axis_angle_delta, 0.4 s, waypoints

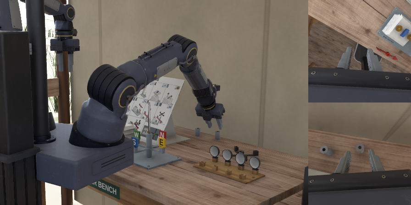R 778 -198 68, 59 0 -81, 0 -100 0, 40. L 402 299 315, 0 0 -100, 21 -98 0, 34. Base. Camera -960 -997 533, 83 53 -19, 54 -84 0

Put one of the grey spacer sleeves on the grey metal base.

right position: 2.8 0.0 -4.0; rotation: 0.53 0.85 0.08 0.1
left position: 0.0 0.0 0.0
base: 0.0 0.0 0.0
